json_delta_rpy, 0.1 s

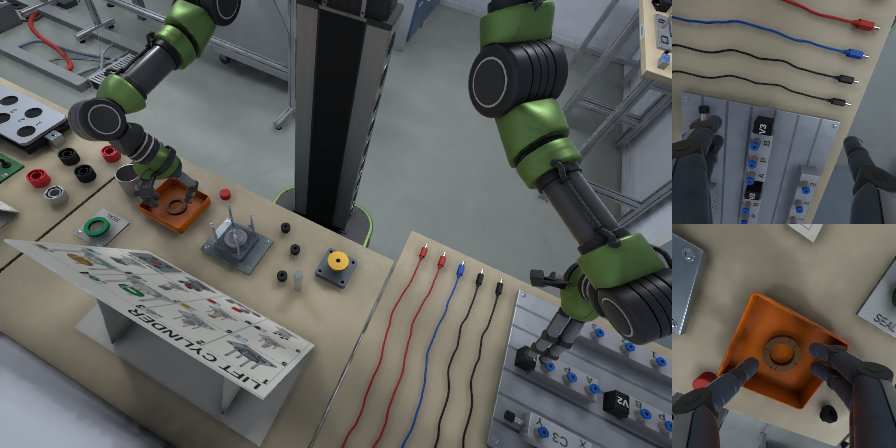R 439 -206 42, 1 -2 -100, 46 -89 3, 54, tips 0 -36 145, 12 35 147, -12 36 147. L 442 594 139, 0 0 -100, -100 0 0, 126, tips 0 75 145, 12 -74 147, -12 -74 147. Base. Camera 807 267 726, -56 -12 -82, -35 93 10

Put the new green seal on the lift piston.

{"right": {"position": {"x": 13.4, "y": -12.1, "z": 6.0}, "rotation": {"roll": 0.0, "pitch": 0.0, "yaw": -3.4}, "grip": 0.46}, "left": {"position": {"x": -0.3, "y": 0.0, "z": 0.1}}}
